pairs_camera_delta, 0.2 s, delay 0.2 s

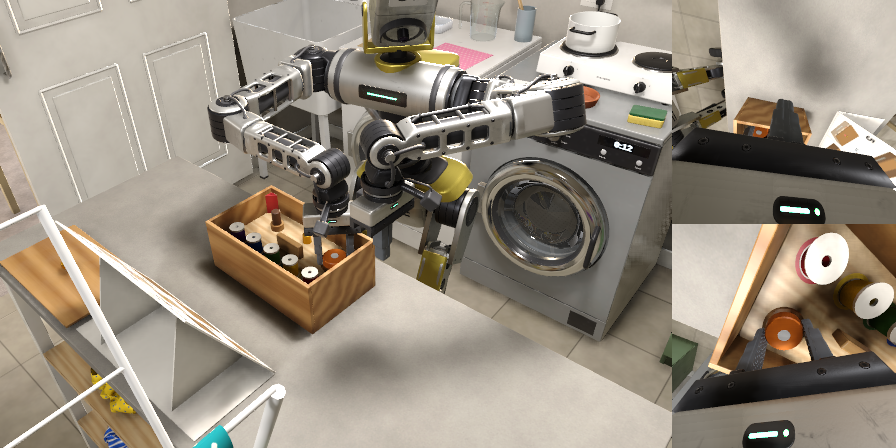R -2 66 1204, 5 80 59, -100 5 1, 49. L 80 47 1023, 4 81 59, -69 45 -56, 0. Base. Camera 852, -5 -80 -59

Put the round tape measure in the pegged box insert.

R: position x=+0 y=-1 z=-1 rotation rx=+0.0 ry=+0.0 rz=-0.1 grip=+14 | L: position x=+0 y=+0 z=+0 | base forward=+0 left=+0 turn_left=+0.0
